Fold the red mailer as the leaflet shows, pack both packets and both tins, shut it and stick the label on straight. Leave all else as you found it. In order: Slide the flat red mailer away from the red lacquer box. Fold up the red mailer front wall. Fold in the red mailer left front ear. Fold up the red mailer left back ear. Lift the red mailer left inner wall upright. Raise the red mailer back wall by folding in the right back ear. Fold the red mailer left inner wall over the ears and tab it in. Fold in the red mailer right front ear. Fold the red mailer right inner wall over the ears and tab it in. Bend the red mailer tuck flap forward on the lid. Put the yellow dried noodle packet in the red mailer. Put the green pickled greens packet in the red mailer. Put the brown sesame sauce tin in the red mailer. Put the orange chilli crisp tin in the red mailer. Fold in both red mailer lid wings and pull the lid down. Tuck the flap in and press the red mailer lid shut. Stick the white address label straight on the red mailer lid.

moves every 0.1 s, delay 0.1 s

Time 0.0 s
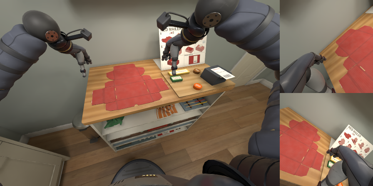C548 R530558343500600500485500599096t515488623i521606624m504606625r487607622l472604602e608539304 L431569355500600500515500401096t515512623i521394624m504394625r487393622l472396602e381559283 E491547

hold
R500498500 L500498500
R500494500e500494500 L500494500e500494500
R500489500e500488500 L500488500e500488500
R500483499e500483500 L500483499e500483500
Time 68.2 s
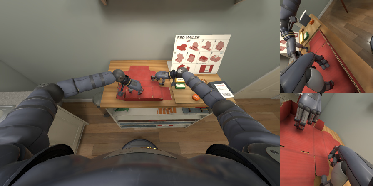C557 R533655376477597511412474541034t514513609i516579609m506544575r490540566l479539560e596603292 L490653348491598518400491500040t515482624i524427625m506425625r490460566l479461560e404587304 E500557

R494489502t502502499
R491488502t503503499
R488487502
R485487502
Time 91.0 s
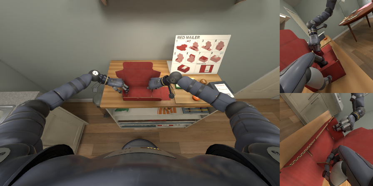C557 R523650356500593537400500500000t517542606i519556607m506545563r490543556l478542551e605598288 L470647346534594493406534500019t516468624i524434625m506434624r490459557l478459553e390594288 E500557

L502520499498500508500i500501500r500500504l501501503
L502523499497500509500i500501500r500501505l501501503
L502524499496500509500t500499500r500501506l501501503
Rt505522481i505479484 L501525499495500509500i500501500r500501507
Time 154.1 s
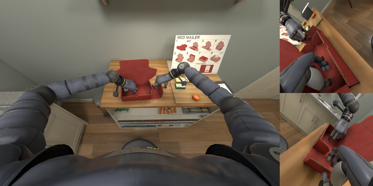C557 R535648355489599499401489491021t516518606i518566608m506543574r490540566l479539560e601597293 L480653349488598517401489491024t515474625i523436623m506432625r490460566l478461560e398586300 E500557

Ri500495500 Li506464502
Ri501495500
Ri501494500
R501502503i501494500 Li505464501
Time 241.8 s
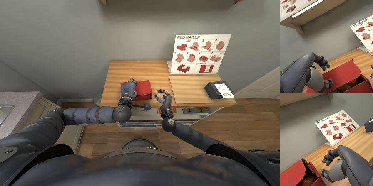C557 R530636336446540574575483564016t515531625i523563625m506562626r490540563l479539556e603621243 L492619333520580557509556418032t514477624i524430626m506429625r490460566l479461559e405611285 E500557

R509498526491486494500r500500502l500500503
R505500532491486494500r500500502l500500502
R504501535491486495500l500500502
R503501535491486495500r500500501e511473536 Lt500501500
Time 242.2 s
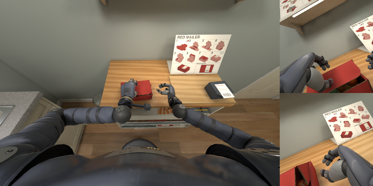C557 R533635347436554555558486581016t515531625i523563625m506562626r490540565l478539559e614609253 L492619333520580557509556418032t515476624i524430626m506429625r490460566l479461559e405611285 E500557

R502501534491486494500e509471538
R501501534491486494500l501500500e504471539
R496503533490486495500
R491504532490486495500
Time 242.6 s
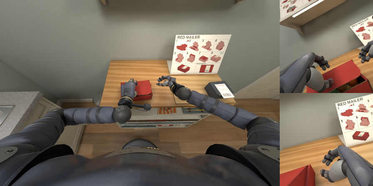C557 R533637362431565532538494592016t515531625i523563625m506562626r490540566l479539559e618598270 L492619333520580557509556418032t515477624i524430626m506429625r490460566l479461559e405611285 E500557

R484506530491487494500
R478508528491487494500
R474509527491486494500
R473509527491486494500
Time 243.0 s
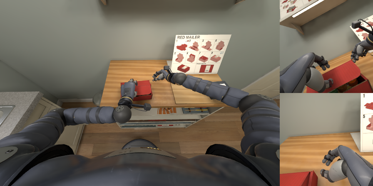C557 R525640374433574508518505598016t515531625i523563625m506562626r490540566l479539559e611587289 L492619333520580557509556418032t515477624i524430626m506429625r490460566l479461559e405611285 E500557

R470508523491487495500
R466507517492489495500
R459507506494491496500e460496525
R454506497495492497500e463501518
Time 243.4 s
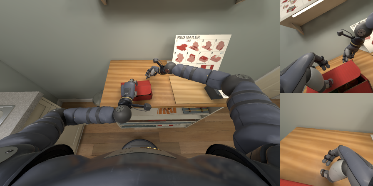C557 R511644382439578487500517599016t515531625i523563625m506562626r490540566l479539559e595578306 L492619333520580557509556418032t515477624i524430626m506429625r490460566l479461559e405611285 E500557

R452506492496493497500e463503515
R453505490497494498500e466502512
R465503489498496498500
R480502488498498499500 L500501500t500501500
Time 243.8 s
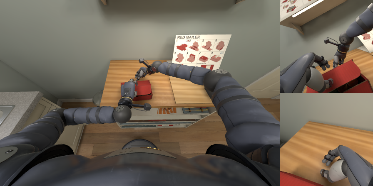C557 R491646378444579476490523597016t515531625i523563625m506562626r490540566l479539559e579578314 L492619333520580557509556418032t515477624i524430626m506429625r490460566l479461559e405610285 E500557

R493501487 L500504502502500501500
R499501488 L500508504504500501500
R501500493 L500509505504500500500
L499509506
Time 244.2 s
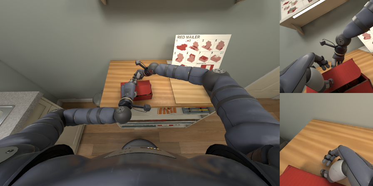C557 R488647373445579474490524597015t515532625i523563625m506562626r490540566l479539559e577578314 L492621334519578559509559420033t515477624i524430626m506429625r490460566l479461559e404611284 E500557

L499508508501500500500
Rt500498500 L499506508
L499504509500500500500
Rt500497500 L499504510498500500500
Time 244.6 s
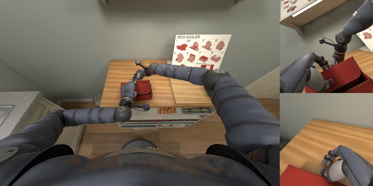C557 R488647373445579474490524596014t515534624i523563625m506562626r490540566l479539559e578578314 L492623337520577560509560420033t516478624i524430626m506429625r490460566l479461559e404611283 E500557

L499503510497500500500
Rt499495501 L499502509497500500500t499498501
L499501505498500500500
Lt499496500e499496503
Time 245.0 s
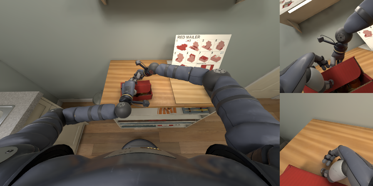C557 R488647373445579474490524596014t515533624i523563625m506562626r490540566l479539559e578578314 L491624340520580557509556418035t515480625i524430626m506429625r490460566l479461559e404610284 E500557

Rt499495500
L500501502t499496499
L500501502t499496499
Rt499485501i500507500m500508500 L500503501500499501500t499496499
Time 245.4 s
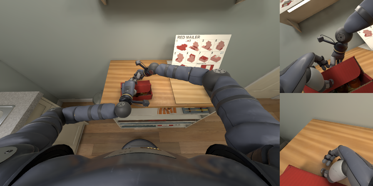C557 R488647373445579474490524596014t515533624i523563625m506562626r490540566l479539559e577578314 L491625340520580556509556417034t515478625i524430626m506429625r490460566l479461559e403609285 E500557

Rt499483501 L501506499498497503500t499496499
Rt500483501 L501509498499497504500
Rt501486500 L501509497502499503500
L500510496503500501500
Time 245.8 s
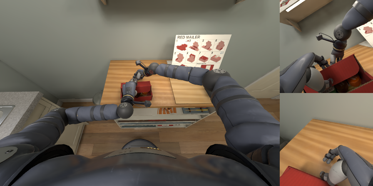C557 R488647373445579474490524596030t514524624i523569625m506570626r490540566l479539559e577578314 L492627339515581556509555417032t515476624i524429626m506429625r490460566l479461559e406611285 E500557

L500510496504499501500t499498500
L500510497504499501500m500502500r499499501
Rt501491501 L500508497504500500500
L500508497503500500500
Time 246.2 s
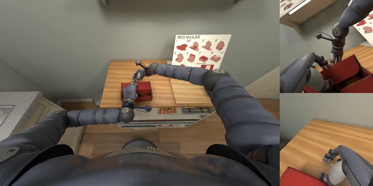C557 R488647373445579474490524596033t514522624i523570626m506570626r490540566l479539559e577578314 L492630337514578561509560420033t514477624i524429626m506428625r490460565l479461559e406613283 E500557

Rt502492501 L500508497502500500500t500498500r500500501
R504497501t502494501 L500505499498500500500m500503500
R514492506501500499500t502495501 L500501501490499500500e502496507
R525486508503501498500t500497501 L500500501484499500500t500496500
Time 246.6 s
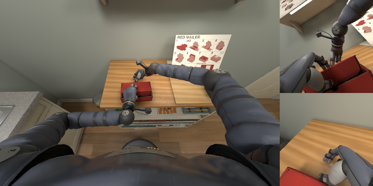C557 R490646374445579474489524596037t516518625i523570626m506570626r490540566l479539559e578578314 L492632336514579560509559420035t514479625i524429626m507428625r490460566l479461559e406614281 E500557

R533482506505503496500t499503500 L501502500481499500500i500501499m499504500
R538478501508505494500t499507500 L501504499480499501500t501493499m499505500
R540475496510506493500t499507499 L501506499481499502500i500499500
R541473494510506492500e537481484 L501509499482499501500t501492499i500499501m499506499
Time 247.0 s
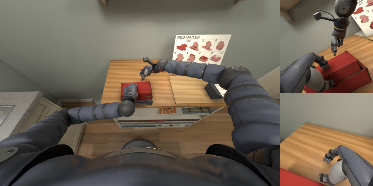C557 R505638376450585486496515599034t515520625i523570626m506570626r490540566l479539559e589572311 L492633335512592536510535407035t514479625i524430625m506427626r490460566l479461559e408612285 E500557

R542473493511506492500e535482482 L500511499482499500500
R542474493511506492500 L500511499484500499500t501494499m499507498
R542475494511506491500 L500512500487500499500m500508498
R542474494511506491500 L500510500491500499500t500499499
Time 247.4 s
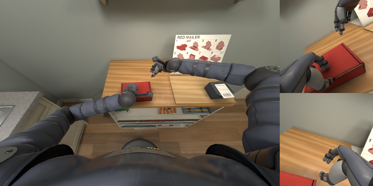C557 R524626373460592505507497600031t515524624i523570626m506570626r490540566l479539559e605565303 L492638334512598513511512401028t515473624i524429626m506431625r490460566l479461559e411612287 E500557

R541474494511505492500 L500507499495500499500t500503501
R532480495508504494500e519490482 L501503497t499504501m500501501e499498502
R515491498503502497500 L501493497497500500500t500504500
L499486501498503500500t500502500m500500501
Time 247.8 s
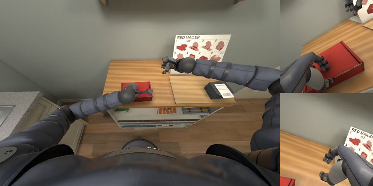C557 R540616372471593521513482597031t515524624i523570626m506570626r490540566l479539559e616561294 L492638334513599508511506401029t515475625i524429626m506433624r490460566l479461559e411611289 E500557

L496483506500507500500m500498501
L494486509500510501500m500496500
R499500499 L492491512500514503500m500497500
L491494513500517503500
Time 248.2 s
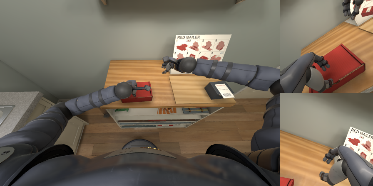C557 R540616372471594521513482598031t515524624i523570626m506570626r490540566l479539559e617560293 L490632337512599505499505400032t515477624i524429626m506431625r490460566l479461559e409607291 E500557

L491495514500517503500
L490494515500517503500
L490494514500517502500
L491495513500517502500
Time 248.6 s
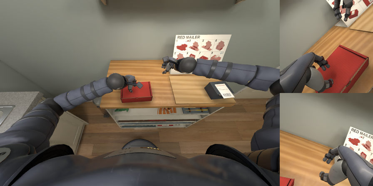C557 R540617372471594521513483598031t515524624i523570626m506570626r490540566l479539559e617561293 L486630343508600502472504404032t515477625i524429626m506430625r490460566l479461559e401600292 E500557

L491495513500517503500
L491495513500517503500
L491494514500517503500e491482505
L491494514500516503500e493482506
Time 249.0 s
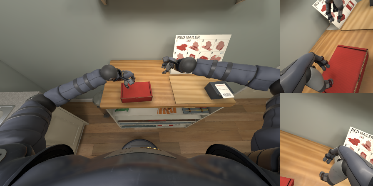C557 R540617372471594521513482598031t515524624i523570626m506570626r490540566l479539559e617561293 L482627349504600501448502415032t515477625i524429626m506430625r490460566l479461559e396593293 E500557

L491495513500516503500
L493496510500513502500
L497498505
L499499501500502500500
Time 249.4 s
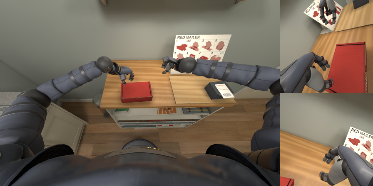C557 R540617372471594521513483598031t515524624i523570626m506570626r490540566l479539559e617561293 L479625354500600500431500427032t515477625i524429626m506430625r490460566l479461559e393587295 E500557

hold
hold
hold
R500502499500500501500
R500506497499499502500
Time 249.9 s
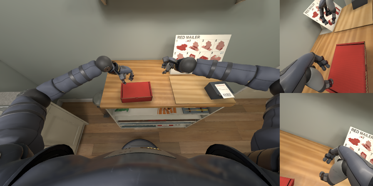C557 R540617372471593521513483598031t515524624i523570626m506570626r490540566l479539559e617561293 L478625354500600500431500428032t515477625i524429626m506430625r490460566l479461559e393587295 E500557

R500509494497497504500e504508494
R501512492497496506500e507511490
R502514490497496508500e508514487
R503516489496496510500e510514484
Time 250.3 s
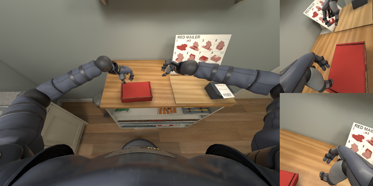C557 R540621368464592516510487599031t515524624i523570626m506570626r490540566l479539559e619563290 L478625354500600500431500428032t515477625i524429626m506430625r490460566l479461559e393587295 E500557

R505517487497496512500e511516480
R508516486498496513500e512515477
R512514485499496513500e513513474
R515512485501497514500e513512472
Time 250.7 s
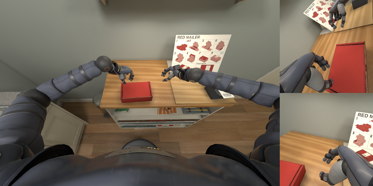C557 R542628362447584509505493600031t515524624i523570626m506570626r490540566l479539559e623570282 L478625354500600500431500428032t515477625i524429626m506430625r490460566l479461559e393587295 E500557

R520510485503498515500e513511469
R526506486505500514500e513507467 L500500500
R531502486507502513500e513502466
R536499486510503512500
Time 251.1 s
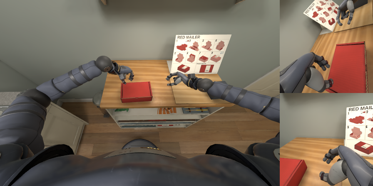C557 R551631356430570512506488599031t515524624i523570626m506570626r490540566l479539559e629575268 L478625354500600500431500428032t515477625i524429626m506430625r490460566l479461559e393587295 E500557

R541496487512505510500
R546492487513506507500e510490468
R553492483514507503500e510481470
R561497474515508496500
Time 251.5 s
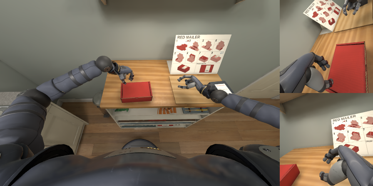C557 R570628351423557530516471594031t515524624i523570626m506570626r490540566l479539559e634572254 L478625354500600500431500428032t515477625i524429626m506430625r490460566l479461559e393587295 E500557

R566506464513508490500
R567511457511509486500
R566509455510509483500
R564502456509509480500
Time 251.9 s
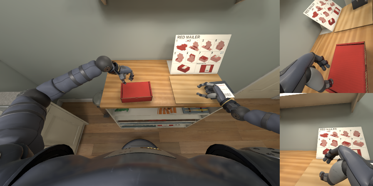C557 R600630335439561551521451584031t515524624i523570626m506570626r490540566l479539559e637558242 L478625354500600500431500428032t515477625i524429626m506430625r490460566l479461559e393587296 E500557

R560496459508508479500e498463495
R555491462507507479500
R549487467506506479500
R543484471505505480500e496475502
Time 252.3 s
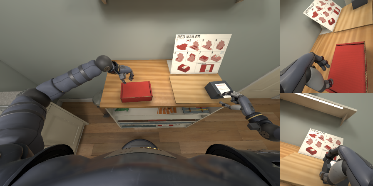C557 R627627318467569565512435575031t515524624i523570626m506570626r490540566l479539559e637541239 L478625354500600500431500428032t515477625i524429626m506430625r490460566l479461559e393587296 E500557

R535484475504504483500e496478506
R528485480504503485500e496483506
R521487486503502488500e497489504
R515490490502501491500e497490503
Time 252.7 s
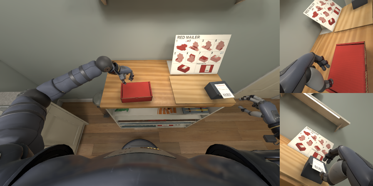C557 R643621308489570571498429570031t515524624i523570626m506570626r490540566l479539559e635532241 L478625354500600500431500428032t515477625i524429626m506430625r490460566l479461559e393587295 E500557

R508494494501501495500e498494502
hold
R500500500
hold
R500500500
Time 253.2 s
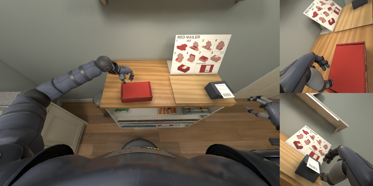C557 R646619306494570572495428569031t515524624i523570626m506570626r490540566l479539559e634529242 L478625354500600500431500428032t515477625i524429626m506430625r490460566l479461559e393587295 E500557

R500501501501500500500 Lt500496500i500505500m500503501
R500511505504500500500 Lt500494500i500506500m500504501
R499523510508499500500 Li500507500m500505500
R499529513510499501500 Lt500495500i500507500m500506500
R500528514510499501500 Lt500496500i500507500m500506500
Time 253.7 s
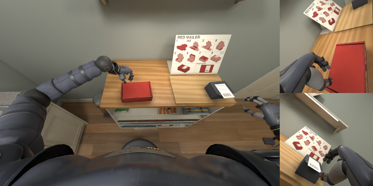C557 R646623309494565576494424565031t515524624i523570626m506570626r490540566l479539559e636538241 L479625354500600500431500428023t515472625i524435626m506434626r490460566l479461559e393587296 E500557

R499522516509499501500 Lt500496500i500507500m500506500
R498516518508500501500 Lt500495500i500507500m500506500
R497510519506500500500 Lt500495500i500507500m500506500
R498506520504500500500 Lt500495500i500506499m500506499
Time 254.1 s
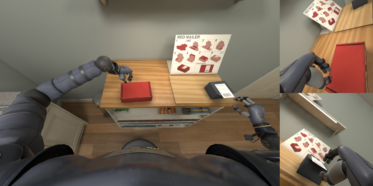C557 R646633316491553584495415553031t515524624i523570626m506570626r490540566l479539559e637557240 L478625354500600500431500428010t515467625i524443626m506441626r490460566l479461559e393587295 E500557

R499503518 Lt500495500m500506499
R499502514 Lt500495500m500505500
R498501513 Lt500495500m500503500
R498501512 Lt500495498i499503499m500502499r500500499
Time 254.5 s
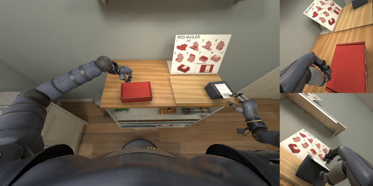C557 R645635324491550586495413550031t515524624i523570626m506570626r490540566l479539559e637563241 L478625354500600500431500428000t515461625i524449625m506448625r490460566l479461559e393587295 E500557

R499500507 Lt502482492i497509496m499508495r500500497l500499498
Lt503475488i496513495m499512493l501500497
Lt502484494i498508497m499507496r500500497l501499497
Lt501495499i499504499m501502500r500500497l501499497
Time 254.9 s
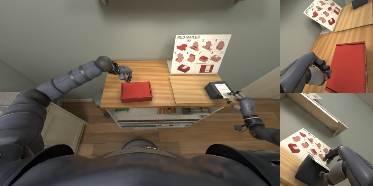C557 R645635328491550586495414550031t515524624i523570626m506570626r490540566l479539559e637565241 L478625354500600500431500428000t515456623i523450625m505451624r490460564l479461558e393587295 E500557

Lt501500500i500501500m502499501r500500497l500500498
R500500500 Lt500499499r500500497l500500498
Lr500499498l500499498
L500499499l500499499
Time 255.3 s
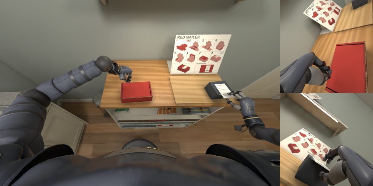C557 R645635328491550586495414550031t515524624i523570626m506570626r490540566l479539559e637565241 L478625354500600500431500428000t515458624i524450626m506450625r490460560l479460554e393587295 E500557

Lr500499500
Ll500500501
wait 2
R499500500500501500500t500504500i500495500m500494500
R499500500500502500500
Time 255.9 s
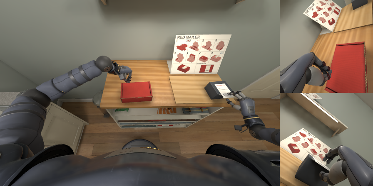C557 R645635328491550586495414550031t515524624i523570626m506570626r490540566l479539559e637565241 L478625354500600500431500428000t515459624i524450626m506450625r490459560l478459554e393587295 E500557

R499497500t500504500i500495500m500494500
R500494500t500504500i500494500m500494500
R500493500t500504500i500495500m500494500
R500493500t500504500i500494500m500494500 Li499502499
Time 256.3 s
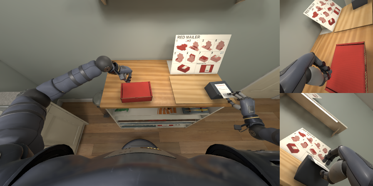C557 R645634328493550586496414550020t515528624i523563626m506563626r490540566l479539559e637563241 L478625354500600500431500428000t515459624i524450626m506450625r490459560l478459554e393587295 E500557

R500490500t500504500i500494500m500494500
R499487500t500504500i500494500m500494500
R499484499t500504500i500494499m500494499
R500481498t500504500i500494499m500495499
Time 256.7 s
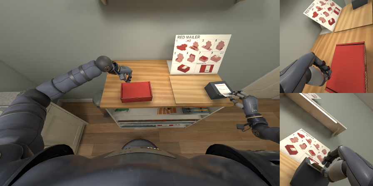C557 R644630328493550586496414550007t515533624i523556626m506555626r490540566l479539559e637559241 L478625354500600500431500428000t515459624i523450625m506450625r490459560l478459554e393587295 E500557

R500476496t500505500i500496500 Lm500501499
R498473495t500505500m500499500
R490475496501500500500t500505500 Lt500496499
R479480499t500505500
